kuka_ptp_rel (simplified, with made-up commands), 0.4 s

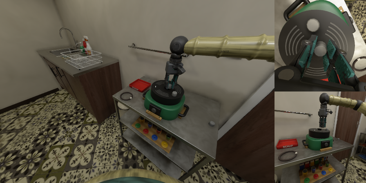R joints 128 40 68 108 118 86 -125, 664 -126 207, -1 -1 -100, -11 99 -1, 26. Torso joints 466. Camera 136 12 529, 79 11 -60, 14 -99 0

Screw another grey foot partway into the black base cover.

PTP_REL {A1 -6.78, A2 -9.03, A3 7.09, A4 -7.52, A5 -2.11, A6 1.96, A7 -38.76}
GRIP(0.2)
